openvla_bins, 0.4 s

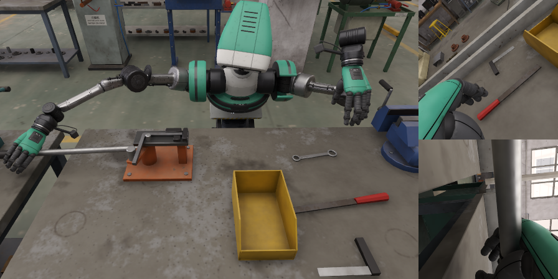R -660 96 924, -63 77 10, 31 37 -88, 21, tips 15 29 124, 21 65 125, 4 65 125, -12 65 122, -27 68 109. L 418 -91 843, 0 78 63, -2 -63 78, 96, tips 15 12 123, 21 -106 124, 4 -106 125, -13 -107 122, -28 -104 102. Camera 707, 0 -77 -64

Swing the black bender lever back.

128 128 128 128 128 128 17 128 128 128 128 128 128 128 128 128 128 128 128 128 128 128 128 128 128 128 128 128 255 128 128 128 128 128 128 128 128 128 128 128 128 128 128 128
